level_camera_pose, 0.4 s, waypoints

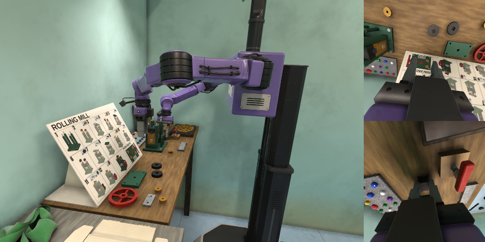R -92 422 1244, -4 98 -21, 98 -1 -19, 26. L -165 299 904, 0 100 0, -16 0 -99, 39. Base. Camera 452, 1 25 97, 100 -4 0
R477606561496598479598499481026 L459575476500600500484500401039 B500500500

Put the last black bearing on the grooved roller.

R475589558491598480590499456012 L459575476500600499484499401039
